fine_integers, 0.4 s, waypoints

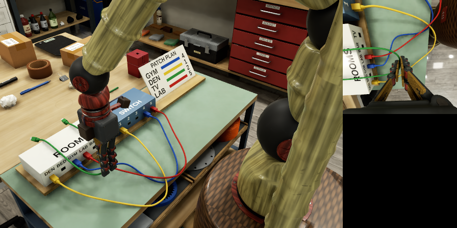R 419 162 83, 0 0 -100, -100 4 0, 4. Base. Camera -49 496 670, 48 -64 -60, -79 -61 0
41881,16225,8331,21732,-22661,73,356,0,0,0

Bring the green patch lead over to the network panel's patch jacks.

41898,16172,8336,21728,-22660,65,2107,31,44,2
